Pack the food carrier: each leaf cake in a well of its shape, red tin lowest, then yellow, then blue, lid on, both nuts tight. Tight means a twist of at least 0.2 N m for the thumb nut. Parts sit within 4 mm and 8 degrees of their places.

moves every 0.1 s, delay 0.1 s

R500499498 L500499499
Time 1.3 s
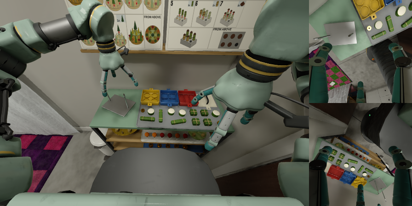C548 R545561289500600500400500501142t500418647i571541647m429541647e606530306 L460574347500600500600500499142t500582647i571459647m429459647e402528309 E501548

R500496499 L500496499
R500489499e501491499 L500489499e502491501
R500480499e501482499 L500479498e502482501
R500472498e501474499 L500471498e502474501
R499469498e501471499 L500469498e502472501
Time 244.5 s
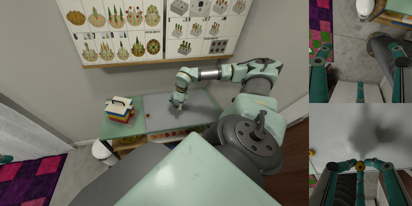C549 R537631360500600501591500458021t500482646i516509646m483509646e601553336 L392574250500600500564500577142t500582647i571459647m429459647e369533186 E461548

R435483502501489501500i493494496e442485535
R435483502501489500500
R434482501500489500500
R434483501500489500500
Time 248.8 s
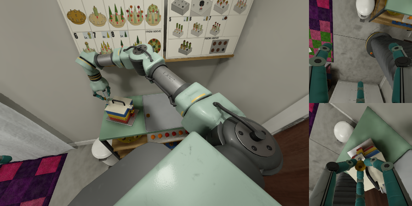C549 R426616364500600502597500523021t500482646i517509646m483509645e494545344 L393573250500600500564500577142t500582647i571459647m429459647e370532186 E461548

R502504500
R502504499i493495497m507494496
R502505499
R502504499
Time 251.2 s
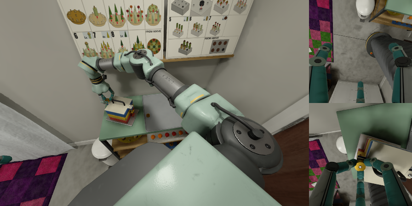C549 R426621364500600502584501446019t500482645i515509645m485509645e494549343 L393573250500600500564500577142t500582647i571459647m429459647e370532186 E461548

R502491499t500498500i502501500m498501500
R501485500499501500500t500497500i502502500m498501500
R501482500m498501500
R502486500499497500500t500499501i501501501m501499502
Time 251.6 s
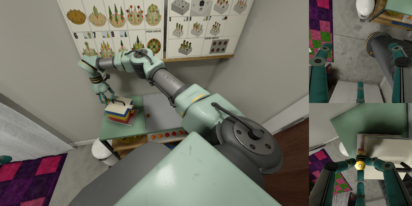C549 R426619364500600502574501433025t500479646i518510646m483510645e494548344 L393573250500600500564500577142t500582647i571459647m429459647e370532186 E461548

R502493499500480500500t500498501i501501501m501499502
R502497500500461500500i501501501
R502498500500447499500m504497500
R502498500500442499500t500510496i488493494m512493494
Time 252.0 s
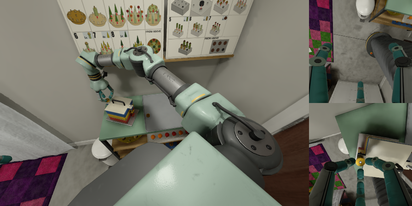C549 R426616364500600501586501449027t500477647i519511647m483510647e494546343 L393573250500600500564500577142t500582647i571459647m429459647e370532186 E461548

R502498499500440499500t500504500i497498500m503498500
R502499499500440500500t500504501i497498501
R502499499500440499500t500501502i500501503
R502499499500440499500t500502499i497499499m502499499
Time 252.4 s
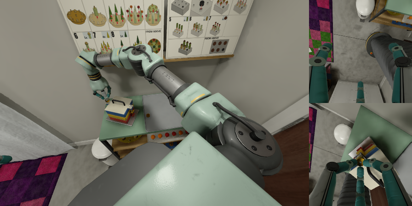C549 R426615364500600501599500517016t500482646i515508646m489506646e493545343 L393573250500600500564500577142t500582647i571459647m429459647e370532186 E461548

R502499499500440499500t500513494i484491491m515491491
R502499499500440500500t500502500i499499500m499501500
R502498500500440500500
R502498500500440500500
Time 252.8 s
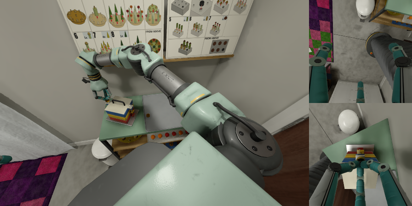C549 R426616364500600502563498578001t500490644i507504643m494503643e493544343 L393573250500600500564500577142t500582647i571459647m429459647e370532186 E461548

R502498500500441499500
R502500499500444499500
R502504499500460499500
R502509499500483500500
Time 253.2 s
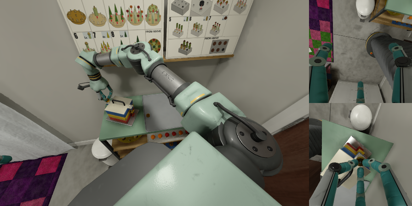C549 R426616364500600502497498600013t500486646i513507646m487508646e493543342 L393573250500600500564500577142t500582647i571459647m429459647e370532186 E461548

R502509499500517501500
R502505500500544501500
R503504499500562501500i501502501
R502504499499568501500
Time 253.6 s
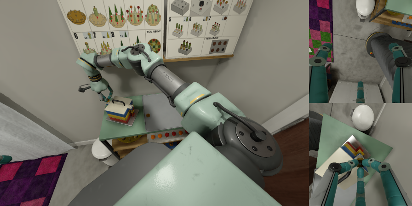C549 R425617365500600502501498600013t500485646i513506646m487508646e492544343 L393573250500600500564500577142t500582647i571459647m429459647e370532186 E461548

R502504499499570501500i501503501m500499501
R502504499499570501500
R502504499500571501500i501503501
R502505499500571501500i501504501
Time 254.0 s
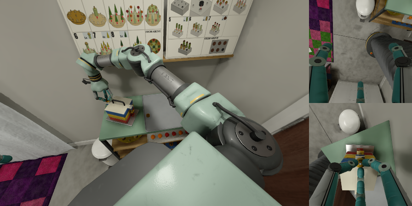C549 R425617365500600502573499568013t500485646i513506646m487508646e492545343 L393573250500600500564500577142t500582647i571459647m429459647e370532186 E461548

R502505499500571501500m499499501
R502505499500570501500
R503505500500570501500i500503501m498499502e500513501
R503505500500570501500e501511500
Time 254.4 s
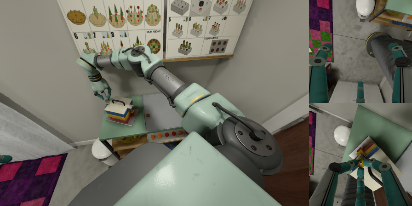C549 R425617365500600502600500491013t500485646i513508646m488508646e492546343 L393573250500600500564500577142t500582647i571459647m429459647e370532187 E461548

R503505500500571502500e500512502
R502505499500571501500m497499502
R502505499500571501500
R502505500500570501500
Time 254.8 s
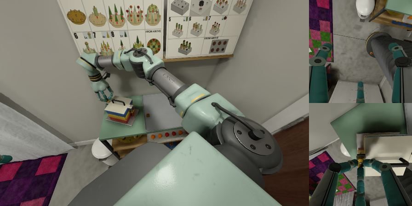C549 R425617365499600501561502420013t500485646i513508646m488507646e493548344 L393573250500600500564500577142t500582647i571459647m429459647e370532187 E461548

R502505500500570501500m496500502
R503505500500570501500i500502502
R503505499500571501500m495501502
R502505499500571501500
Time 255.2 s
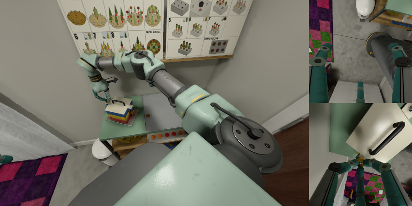C549 R425618365499600502482502402012t500485646i513508646m488506647e493550344 L393574250500600500564500577142t500582647i571459647m429459647e370532186 E461548

R502505500499571501500
R502505500499570501500i502503501
R502505500500570501500m496502501
R502504500500567501500i503503501
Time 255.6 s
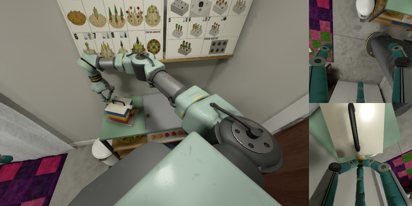C549 R425618365499600501415500447012t500485646i512507646m487506647e494552344 L393574250500600500564500577142t500582647i571459647m429459647e370532187 E461548

R502499500500548500500i503503502
R503494500500522500500m496502502
R502493500500486500500i503504502m496502502
R502494500500457500500i502502501m501500500
